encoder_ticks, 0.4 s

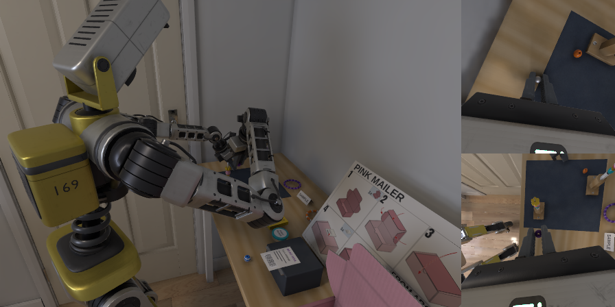R joints 51 19 -40 98 63 -100 157, 471 -37 192, 9 41 -91, 98 -21 1, 14. L joints 61 20 -69 46 -122 50 11, 662 186 15, 45 -12 -88, -25 -97 0, 12. Torso joints 449. Base. Camera -157 -646 648, 63 65 -44, 72 -69 0
2631,2260,1594,3165,2761,905,3833,14,2741,2275,1261,2567,663,2621,2177,12,449,0,0,2048

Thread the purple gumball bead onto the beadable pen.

2634,2251,1589,3155,2755,909,3834,9,2741,2274,1261,2566,664,2621,2176,8,449,0,0,2048
